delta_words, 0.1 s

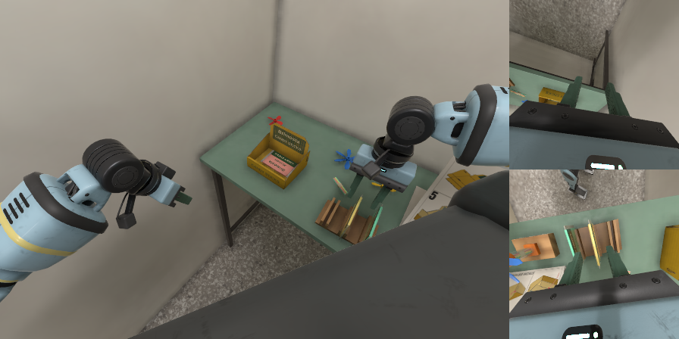R 258 463 306, -9 99 -14, -82 0 57, 44. L -189 480 326, 21 92 34, -85 1 52, 44. Base. Head -21 50. Camera 594, 0 76 65, 100 0 0

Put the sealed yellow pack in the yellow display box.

R left 1 down 14 tipaway 0 L right 0 B500500500
